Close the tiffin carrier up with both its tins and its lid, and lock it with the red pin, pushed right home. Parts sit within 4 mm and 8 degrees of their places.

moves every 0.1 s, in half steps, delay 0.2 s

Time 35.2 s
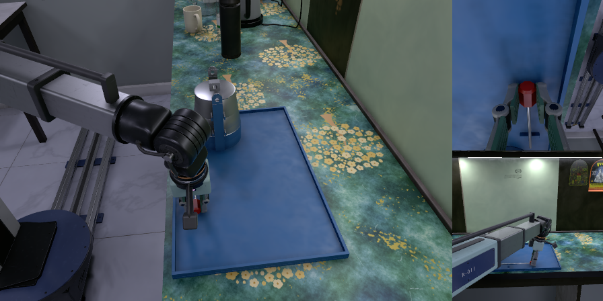C541 R480638362498598521401500489021e459581361

R511398500
R515380500
R516372498
R518370499
R520370499
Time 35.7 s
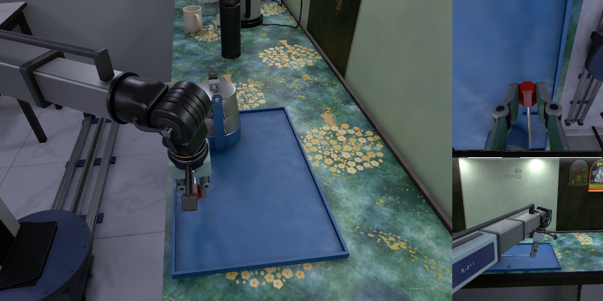C541 R481624362498598521401500489021e460568361

R533378498
R546394497
R567442495
R575492496
R564526496
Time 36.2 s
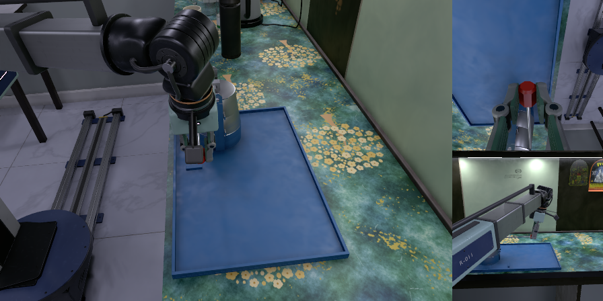C541 R486599362498598521401500489021e465547360

R545538496
R520528497
R507518499
hold
hold
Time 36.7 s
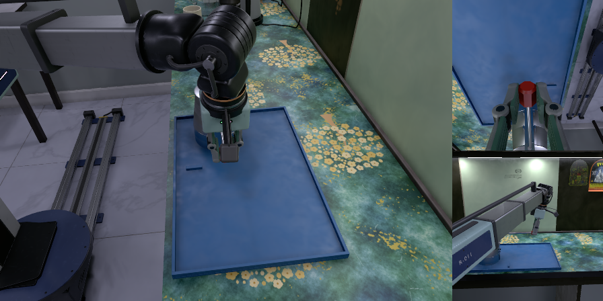C541 R497601361497598521401500489021e476548359

R500500500
hold
R500500506
R498500516
R498500527
R495500533
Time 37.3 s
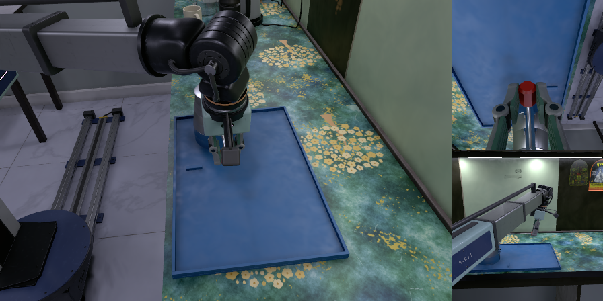C541 R498602361498598521401500489021e476549359

R496500537
R496500542
R496498548
R493498553
R493498560
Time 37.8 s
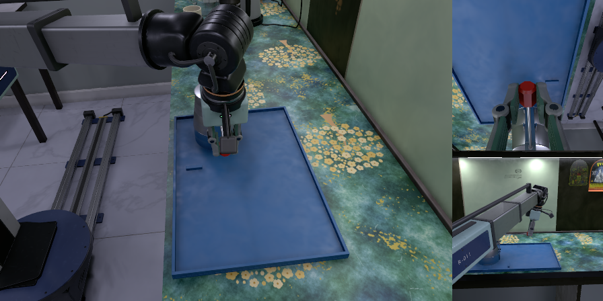C541 R497602368498598521401500489021e476549365

R494500562
R493500564
R493500564
R493500564
R493500564
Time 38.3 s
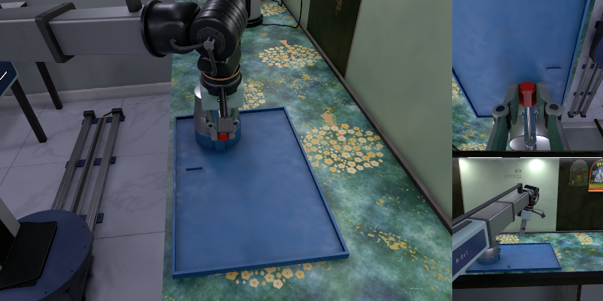C541 R496602380498598521401500489021e474549375

R493500564
R493500564
R492500563
R493500564
R493500560
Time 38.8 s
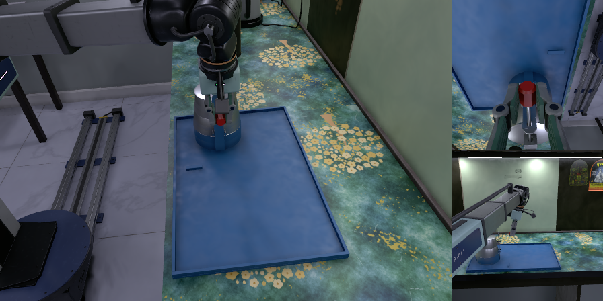C541 R494602393498598521401500489021e472549386

R494502552
R496502542
R496504531
R497502523
hold
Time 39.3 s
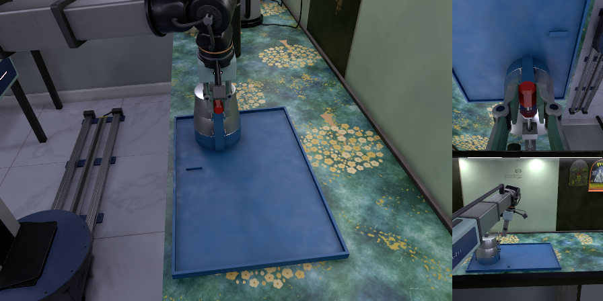C541 R493602403498598521401500489021e471549396

hold
hold
hold
R500502500500500500519
hold
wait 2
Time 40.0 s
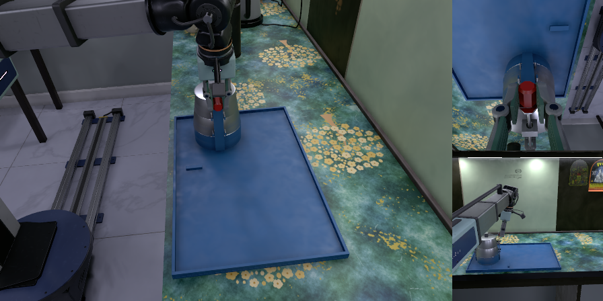C541 R493602406498598521401500489021e470549399

hold
hold
hold
hold
R500482500500500500540
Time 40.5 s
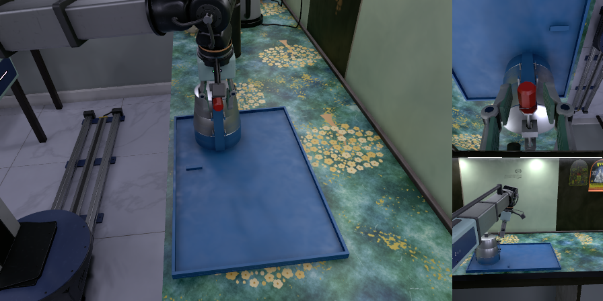C541 R493602406498598521401500489040e470550399

R501462498500500500540
R501434487500500500540
R503418477500500500540
R503412465500500500532
R504418458
